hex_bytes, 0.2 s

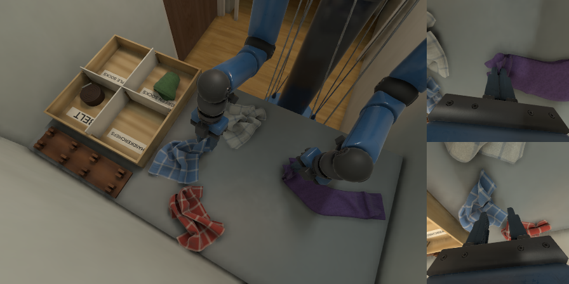R -47 615 252, -13 97 -20, 82 -1 -57, 39. L 240 675 183, -20 95 24, 59 31 -74, 5. Base. Camera 731, -4 93 37, 100 4 0

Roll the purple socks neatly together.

8008008008008008009708108667D88E77F47F6F4F800800800
